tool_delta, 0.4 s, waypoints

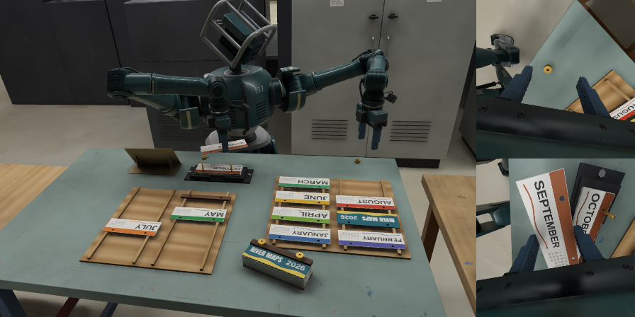R -95 607 1124, 1 100 0, 22 0 -97, 55. L 394 607 1089, -1 100 -1, 25 -1 -97, 70. Base. Camera 696, -4 51 86, 100 7 0

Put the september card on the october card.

R500500500500500500494 L500499499500500500500 B554547368
